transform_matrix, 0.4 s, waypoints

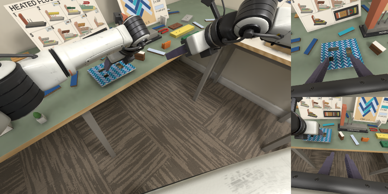R 539 -240 167, 68 25 -69, 34 -94 0, 40. L 647 -18 86, 57 28 -77, 43 -90 0, 77. Base. Camera 143 -20 450, 61 -17 -78, -26 -96 0
right matrix: 0.652 0.341 0.678 0.539 0.236 -0.940 0.245 -0.240 0.721 0.000 -0.693 0.167; gripper: 0.040
left matrix: 0.693 0.434 0.575 0.647 0.331 -0.901 0.281 -0.018 0.640 -0.005 -0.768 0.086; gripper: 0.077
base: 0.000 0.000 0.000

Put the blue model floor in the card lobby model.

right matrix: 0.654 0.337 0.677 0.538 0.235 -0.941 0.242 -0.240 0.719 0.001 -0.695 0.167
left matrix: 0.690 0.441 0.574 0.647 0.336 -0.898 0.285 -0.020 0.641 -0.003 -0.768 0.072; gripper: 0.078
